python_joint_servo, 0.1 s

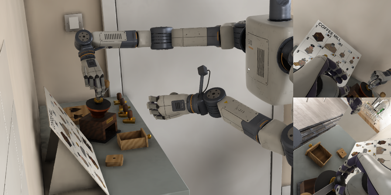R joints 86 34 -76 36 115 -98 -94, 651 -320 188, 0 -1 -100, -15 99 -1, 16, tips 15 31 124, 24 62 126, 6 63 125, -10 43 56, -22 42 51. L joints 48 53 -66 132 -1 -37 150, 500 24 251, 24 -96 -17, -97 -24 0, 12, tips 15 -34 125, 21 -61 126, 4 -60 125, -12 -61 122, -28 -63 109. Torso joints 676. Camera 842 1465 747, -20 -93 -31, -97 23 -6
right.servo_j([1.507, 0.602, -1.326, 0.620, 2.008, -1.717, -1.639])
right.gripper.move(0.016)
right.move_thumb(0.015, 0.031, 0.124)
right.move_index(0.024, 0.062, 0.126)
right.move_middle(0.006, 0.063, 0.125)
right.move_ring(-0.010, 0.043, 0.056)
right.move_little(-0.022, 0.042, 0.051)
left.servo_j([0.839, 0.923, -1.152, 2.310, -0.014, -0.650, 2.612])
left.gripper.move(0.012)
left.move_thumb(0.015, -0.034, 0.125)
left.move_index(0.021, -0.061, 0.126)
left.move_middle(0.004, -0.060, 0.125)
left.move_ring(-0.012, -0.061, 0.122)
left.move_little(-0.028, -0.063, 0.109)
torso.move(0.676)

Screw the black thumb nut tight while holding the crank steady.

right.servo_j([1.504, 0.606, -1.316, 0.596, 2.008, -1.691, -1.599])
right.gripper.move(0.002)
right.move_thumb(0.016, 0.039, 0.122)
right.move_index(0.023, 0.053, 0.123)
right.move_middle(0.006, 0.058, 0.123)
left.gripper.move(0.011)
left.move_index(0.021, -0.060, 0.125)
